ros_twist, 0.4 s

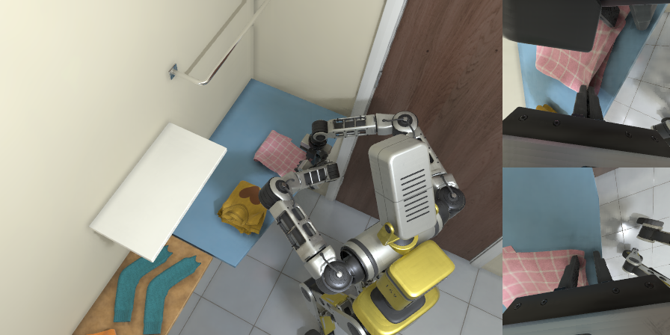R 516 -82 14, 2 2 -100, -91 -42 -2, 27. L 485 29 26, 56 25 -79, -72 -32 -62, 2. Base. Camera -145 624 1554, 43 -27 -86, -53 -85 0

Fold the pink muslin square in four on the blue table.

right_twist: {linear: {x: 0.009, y: 0.005, z: -0.002}, angular: {x: 0.00, y: -0.01, z: 0.00}}
right_gripper: {position: 0.015}
left_twist: {linear: {x: 0.000, y: 0.000, z: 0.000}, angular: {x: 0.00, y: 0.00, z: 0.00}}
left_gripper: {position: 0.000}
cmd_vel: {linear: {x: 0.000, y: 0.000}, angular: {z: 0.000}}
